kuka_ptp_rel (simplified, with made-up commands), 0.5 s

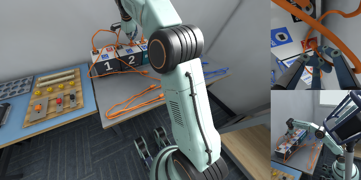R joints -1 25 46 -16 74 39, 679 -53 165, 36 -26 -90, 72 -53 44, 19, tips 0 29 102, 9 8 148, -9 7 148. Torso joints 35. Base. Camera 85 180 448, 54 -24 -81, -41 -91 0

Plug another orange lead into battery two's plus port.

PTP_REL {A1 0.00, A2 -0.23, A3 1.24, A4 -0.08, A5 -0.97, A6 0.28}
GRIP(15.1)
SET_index({index_x -5.9, index_y -9.8, index_z -5.7})
SET_middle({middle_x 3.6, middle_y -7.2, middle_z -3.8})
